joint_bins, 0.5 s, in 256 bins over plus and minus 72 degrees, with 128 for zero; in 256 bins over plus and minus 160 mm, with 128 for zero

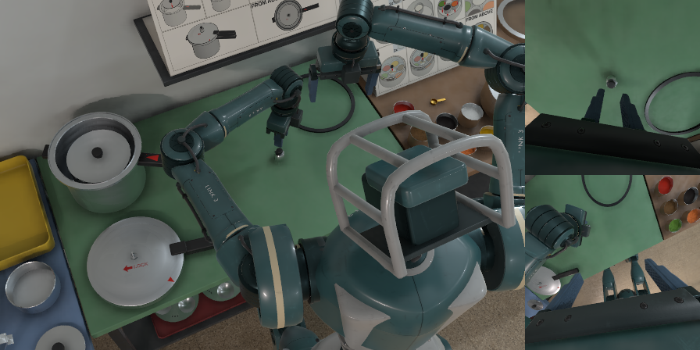R joints 129 10 -98 79 128 -97 68, 417 6 365, 0 0 -100, 0 -100 0, 110. L joints 90 26 -95 85 -90 87 118, 506 109 97, -1 2 -100, 86 -51 -2, 30. Torso joints 377. Base. Camera -318 295 1307, 51 -9 -86, -16 -99 0

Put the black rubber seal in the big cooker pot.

128 128 128 128 128 128 128 255 119 91 127 72 125 122 110 68 128 128 128 128
